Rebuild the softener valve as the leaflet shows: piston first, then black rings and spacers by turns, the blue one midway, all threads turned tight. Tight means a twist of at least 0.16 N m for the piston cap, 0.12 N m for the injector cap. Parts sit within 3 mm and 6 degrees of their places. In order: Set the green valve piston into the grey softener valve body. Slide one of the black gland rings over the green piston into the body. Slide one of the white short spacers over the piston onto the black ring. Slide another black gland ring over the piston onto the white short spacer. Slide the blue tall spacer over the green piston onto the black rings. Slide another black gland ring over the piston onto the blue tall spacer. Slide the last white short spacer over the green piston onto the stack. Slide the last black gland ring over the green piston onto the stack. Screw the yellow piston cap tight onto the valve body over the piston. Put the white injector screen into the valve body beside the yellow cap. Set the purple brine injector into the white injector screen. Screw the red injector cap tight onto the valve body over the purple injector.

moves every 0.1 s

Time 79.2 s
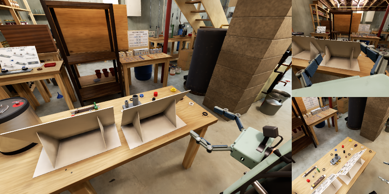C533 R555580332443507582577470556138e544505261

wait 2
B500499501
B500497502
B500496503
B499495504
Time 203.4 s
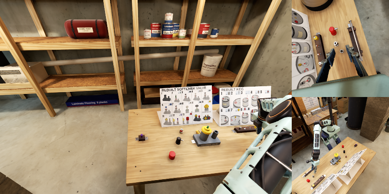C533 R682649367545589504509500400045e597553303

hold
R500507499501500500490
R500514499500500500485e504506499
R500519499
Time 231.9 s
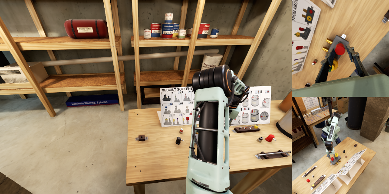C533 R614642376500600500578500438047e548538327

R500500499500468500500
R500500500500454500500
R501500500500449500500
R502500500500448500500
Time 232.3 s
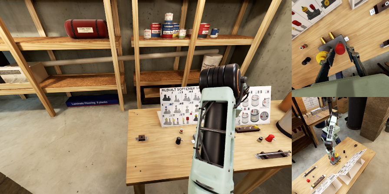C533 R614642375500600500600500495047e552536324

R501500500500448500500
R501499501500448500500
R501500501500448500500
R501500500500448500500
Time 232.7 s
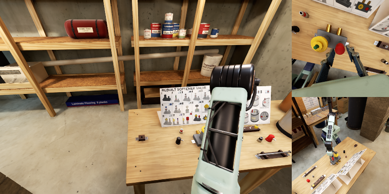C533 R615642376500600500573500568047e557534320

R501500500500447500500
R500500501500448500500
R500500502500448500500
R500500501500448500500
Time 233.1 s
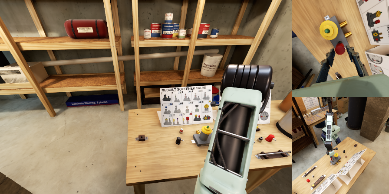C533 R615642376500600500501500600047e562533316

R500500501500448500500
R500500501500448500500
R500500501500449500500
R499500501499447500500e515500491
